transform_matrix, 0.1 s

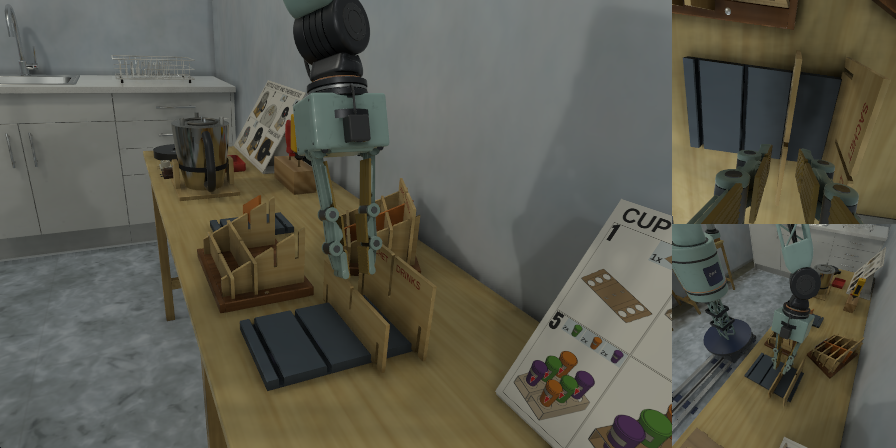R 825 -328 131, -1 -35 -94, 100 0 -1, 29. Base. Camera 533 -879 440, 39 84 -38, 91 -41 4
matrix: -0.007 1.000 -0.007 0.825 0.936 0.004 -0.351 -0.328 -0.351 -0.009 -0.936 0.131; gripper: 0.029
base: 0.000 0.000 0.000

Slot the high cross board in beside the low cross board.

matrix: -0.008 1.000 0.006 0.826 0.932 0.010 -0.362 -0.328 -0.362 0.003 -0.932 0.128
